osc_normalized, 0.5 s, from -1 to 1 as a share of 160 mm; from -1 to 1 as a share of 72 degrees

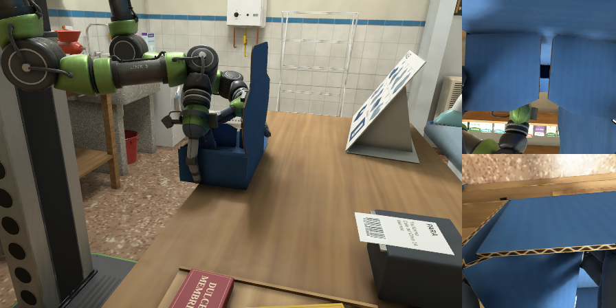R 479 -110 884, 10 0 -99, -2 100 0, 49, tips 0 -36 146, 12 31 146, -12 30 146. L 507 90 917, 0 -91 -42, 100 -2 2, 126, tips 0 89 136, 12 -79 143, -12 -79 142. Base. Camera 715 -779 1206, -23 90 -37, 97 25 3

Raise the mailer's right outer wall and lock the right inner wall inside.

[0.000, 0.000, 0.000, 0.000, 0.000, 0.000, 0.14, 0.000, -0.070, 0.008, 0.000, 0.013, 0.000, 0.000, 0.025, -0.001, 0.000, 0.000, 0.000, 0.000, 0.000, 0.000, -1.00, 0.000, 0.000, 0.000, 0.000, 0.007, -0.001, 0.000, 0.000, 0.000, 0.000, 0.000, 0.000]
